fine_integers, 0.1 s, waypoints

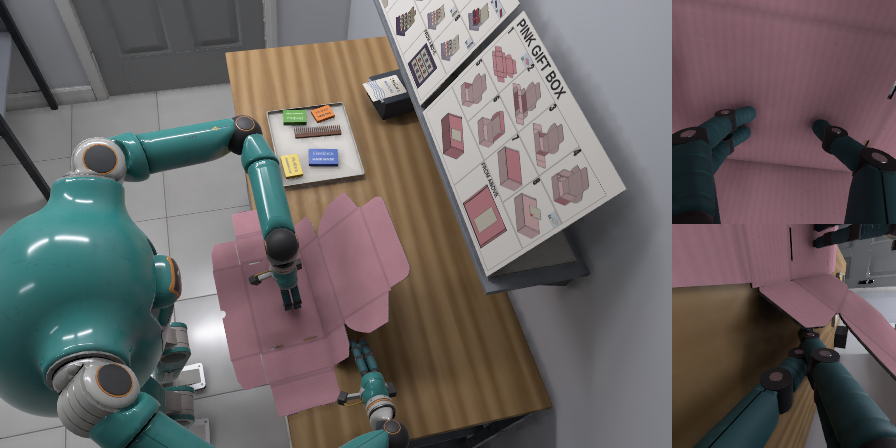R 556 -170 843, -2 88 -47, 1 47 88, 0, tips 0 23 142, 12 23 158, -12 22 157. L 414 30 839, 3 0 -100, -16 99 -1, 60, tips 0 38 145, 12 -36 146, -12 -43 146. Base. Camera 335 -531 2120, 16 49 -86, 98 -21 7
55649,-17024,84285,5,-26779,-16082,0,0,2344,14224,1151,2332,15779,-1152,2181,15728,41377,2957,83915,-2441,31072,-103,6007,0,3795,14507,1151,-3591,14605,-1152,-4254,14648,0,0,0

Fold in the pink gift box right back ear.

55709,-17025,84268,179,-26797,-15987,0,0,3826,13164,1151,1282,15662,-1151,852,15534,41094,3049,83475,-2307,31136,38,5780,0,3636,14507,1151,-3607,14703,-1151,-4226,14650,7,2,6
